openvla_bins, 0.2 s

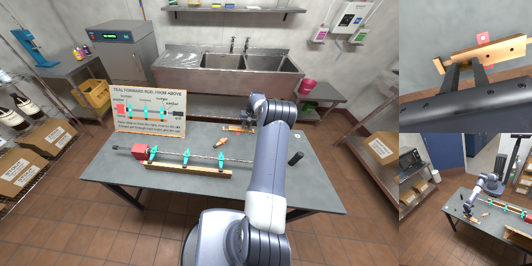R 309 -40 888, 0 67 75, -99 -9 8, 27. Base. Head 8 48. Camera 1526, 0 -67 -74

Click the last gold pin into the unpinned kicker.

128 128 128 128 128 128 2 128 128 128 128 128
